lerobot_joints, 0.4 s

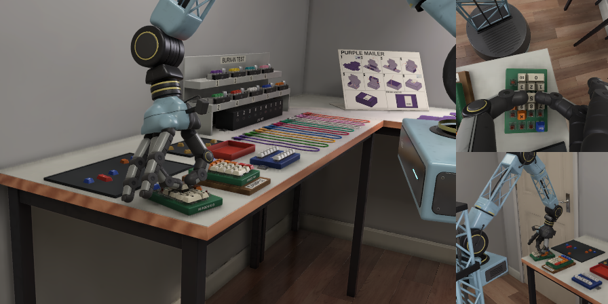R joints 16 37 12 113 7 49 -69, 574 -3 35, -30 24 -92, 53 85 5, 10, tips 0 -19 158, 30 111 168, 0 15 161, -30 110 168. Torso joints 454. Camera 286 900 340, 21 -95 -24, -97 -23 4
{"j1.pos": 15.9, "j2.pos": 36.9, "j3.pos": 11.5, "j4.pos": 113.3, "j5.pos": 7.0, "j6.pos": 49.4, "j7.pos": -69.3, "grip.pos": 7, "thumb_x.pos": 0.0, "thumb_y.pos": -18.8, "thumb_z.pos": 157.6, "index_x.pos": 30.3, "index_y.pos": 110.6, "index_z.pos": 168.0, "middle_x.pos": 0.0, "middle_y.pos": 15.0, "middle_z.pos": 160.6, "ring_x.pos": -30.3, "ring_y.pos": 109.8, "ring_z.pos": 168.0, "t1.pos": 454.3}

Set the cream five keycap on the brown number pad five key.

{"j1.pos": 15.8, "j2.pos": 37.6, "j3.pos": 11.5, "j4.pos": 113.5, "j5.pos": 6.9, "j6.pos": 48.6, "j7.pos": -69.3, "grip.pos": 0, "thumb_x.pos": 0.0, "thumb_y.pos": -16.6, "thumb_z.pos": 156.5, "index_x.pos": 30.3, "index_y.pos": 110.4, "index_z.pos": 168.1, "middle_x.pos": 0.0, "middle_y.pos": 11.7, "middle_z.pos": 159.1, "ring_x.pos": -30.3, "ring_y.pos": 110.3, "ring_z.pos": 168.4, "t1.pos": 454.3}
